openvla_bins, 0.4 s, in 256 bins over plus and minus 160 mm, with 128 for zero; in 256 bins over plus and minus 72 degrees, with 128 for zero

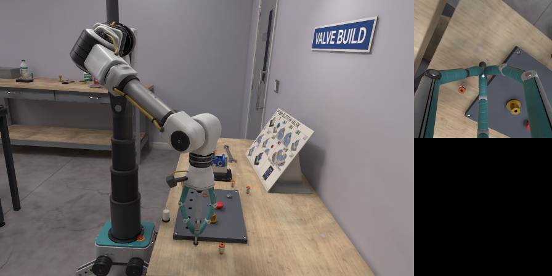R -28 258 789, -6 95 31, -4 -31 95, 2, tips 0 -8 199, 7 4 199, -6 3 199. Base. Camera 1431, 6 -95 -31

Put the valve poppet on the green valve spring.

133 103 164 132 85 114 0 128 128 128 128 128 128 128 128 128 128 128 128
